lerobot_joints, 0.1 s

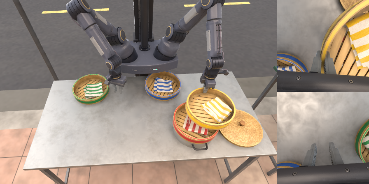R joints 18 28 24 125 126 -39 73, 374 -197 924, 6 1 -100, -41 -91 -3, 28. L joints 6 27 -15 108 -19 40 82, 416 337 929, 0 0 -100, 100 -7 0, 6. Torso joints 565. Base. Camera 1144 -93 1796, -65 2 -76, 6 100 -2
{"right_j1.pos": 17.7, "right_j2.pos": 28.3, "right_j3.pos": 23.9, "right_j4.pos": 125.2, "right_j5.pos": 126.0, "right_j6.pos": -39.3, "right_j7.pos": 73.0, "right_grip.pos": 26, "left_j1.pos": 6.3, "left_j2.pos": 27.2, "left_j3.pos": -14.6, "left_j4.pos": 108.5, "left_j5.pos": -19.3, "left_j6.pos": 39.9, "left_j7.pos": 81.5, "left_grip.pos": 6, "t1.pos": 564.6, "forward.pos": 0.0, "left.pos": 0.0, "turn_left.pos": 0.0}

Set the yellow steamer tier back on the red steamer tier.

{"right_j1.pos": 22.9, "right_j2.pos": 24.9, "right_j3.pos": 22.8, "right_j4.pos": 127.6, "right_j5.pos": 127.6, "right_j6.pos": -38.1, "right_j7.pos": 69.6, "right_grip.pos": 26, "left_j1.pos": 4.2, "left_j2.pos": 27.6, "left_j3.pos": -14.5, "left_j4.pos": 108.7, "left_j5.pos": -19.3, "left_j6.pos": 39.4, "left_j7.pos": 83.8, "left_grip.pos": 0, "t1.pos": 564.6, "forward.pos": 0.1, "left.pos": 0.2, "turn_left.pos": 0.0}
